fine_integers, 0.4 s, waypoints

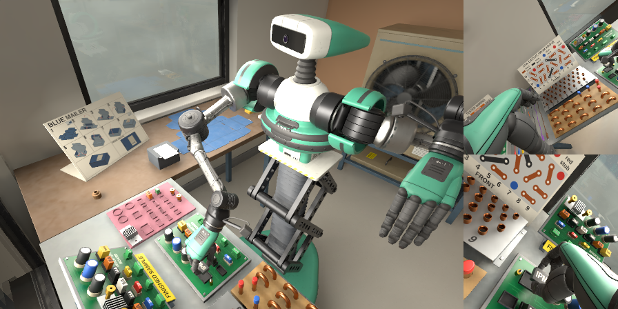R 527 67 61, -1 0 -100, 100 1 -1, 11, tips 15 29 124, 15 66 125, 7 44 65, -10 41 58, -22 41 52. L 297 421 393, 0 -1 -100, -100 0 0, 96, tips 15 12 123, 21 -106 124, 4 -106 125, -13 -107 122, -28 -104 102. Base. Camera 775 449 783, -56 -60 -57, -73 69 0
52728,6700,6138,-22033,-22341,116,1095,1507,2944,12434,1524,6639,12505,661,4439,6463,-965,4136,5757,-2160,4127,5238,29673,42072,39348,22196,-22159,67,9600,1509,1201,12308,2107,-10568,12423,400,-10622,12529,-1252,-10689,12155,-2813,-10439,10221,0,0,0

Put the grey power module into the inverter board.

52730,6941,4004,-22139,-22280,-122,0,1513,3662,12230,1605,6005,12370,661,4449,6466,-970,4148,5731,-2087,4042,5307,29658,41989,39360,22217,-22202,-10,9600,1509,1201,12308,2107,-10568,12423,399,-10622,12529,-1252,-10689,12155,-2813,-10439,10221,33,4,0
